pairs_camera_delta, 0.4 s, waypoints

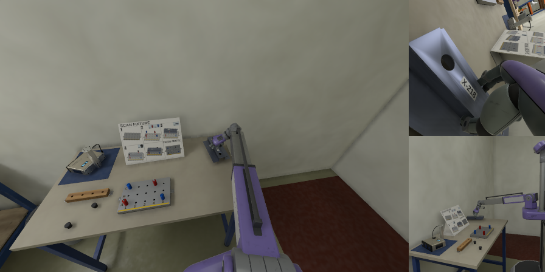R 89 91 1145, -11 52 85, -95 20 -25, 44, tips 16 17 122, 24 76 123, 7 76 123, -8 28 69, -17 30 59. Base. Head -16 39. Camera 840, 0 -77 -64

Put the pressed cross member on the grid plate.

position x=-58 y=+4 z=-61 rotation rx=+0.1 ry=+10.0 rz=+8.1 grip=-15 thumb thumb_x=+1 thumb_y=+27 thumb_z=-7 index index_x=-1 index_y=-13 index_z=-1 middle middle_x=-1 middle_y=-15 middle_z=-4 ring ring_x=+0 ring_y=+0 ring_z=-5 little little_x=+0 little_y=+0 little_z=+0 | base forward=+0 left=+0 turn_left=+0.0
